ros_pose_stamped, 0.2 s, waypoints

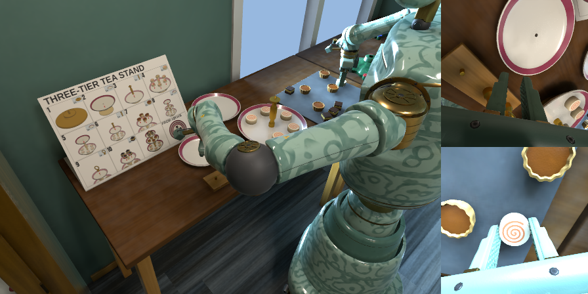R 274 -495 25, -1 0 -100, 22 -98 0, 39. L 501 233 85, 14 -39 -91, 31 -85 42, 18. Base. Camera 119 848 752, 37 -64 -67, -87 -50 0
right_pose: {position: {x: 0.2742, y: -0.4953, z: 0.0248}, orientation: {x: -0.994, y: -0.109, z: 0.004, w: 0.002}}
right_gripper: {position: 0.0387}
left_pose: {position: {x: 0.5014, y: 0.2327, z: 0.0845}, orientation: {x: 0.962, y: 0.171, z: 0.034, w: 0.210}}
left_gripper: {position: 0.0183}
base: {forward: 0.0000, left: 0.0000, turn_left: 0.000}

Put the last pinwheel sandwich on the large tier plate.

right_pose: {position: {x: 0.2741, y: -0.4945, z: 0.0244}, orientation: {x: -0.994, y: -0.110, z: 0.004, w: 0.001}}
right_gripper: {position: 0.0347}
left_pose: {position: {x: 0.5014, y: 0.2328, z: 0.0845}, orientation: {x: 0.962, y: 0.171, z: 0.034, w: 0.210}}
base: {forward: 0.0000, left: 0.0001, turn_left: 0.000}
